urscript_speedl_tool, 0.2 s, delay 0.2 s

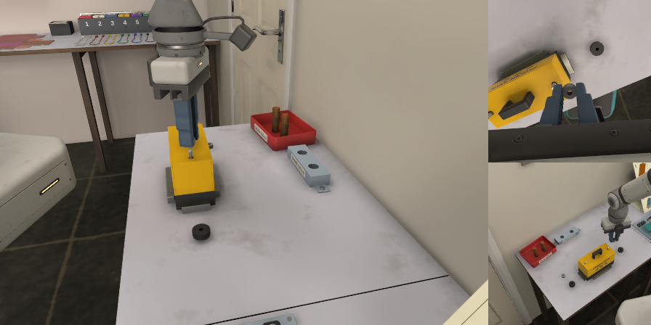R -85 218 480, 0 100 0, -15 -1 -99, 16. Base. Camera 1182, 0 49 87, 100 1 0

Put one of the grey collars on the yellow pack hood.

speedl(in_tool([-0.002, -0.008, -0.003, 0.00, 0.00, 0.00]), a=5)
rq_move(255)
set_base([0.000, 0.000, 0.00])
